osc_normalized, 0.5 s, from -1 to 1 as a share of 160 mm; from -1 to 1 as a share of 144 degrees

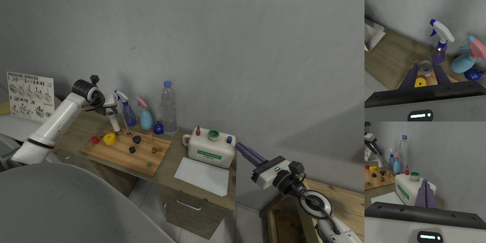R 568 65 159, 48 86 -17, 87 -49 0, 3. L 389 701 172, 37 50 -79, 80 -60 0, 48. Base. Head 36 40. Camera 139 49 594, 62 44 -64, 58 -81 0

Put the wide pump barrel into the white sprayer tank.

[0.000, 0.000, 0.000, 0.000, 0.000, 0.000, 0.90, -0.090, -0.580, 0.248, -0.053, 0.049, -0.072, 0.40, 0.000, 0.000, 0.000, 0.000, 0.000]
